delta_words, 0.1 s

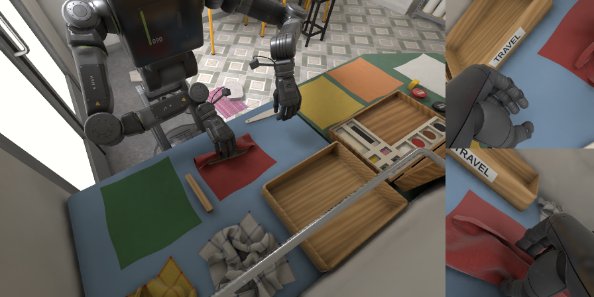R 9 636 435, 19 95 -26, 54 -32 -78, 26, tips 16 17 126, 21 60 126, 3 56 127, -13 54 122, -28 51 110. L 190 571 552, -3 100 8, -29 -9 95, 18, tips 15 -30 124, 21 -63 125, 4 -63 125, -12 -63 122, -28 -66 109. Base. Camera 663, -2 82 57, 100 2 0

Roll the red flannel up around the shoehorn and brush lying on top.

R down 1 tipaway 0 close 15t499517497i500492498m501496498r500495499l500499499 L right 0 open 1t500500500i500500500m500500500r500500500l500500500 B500500500
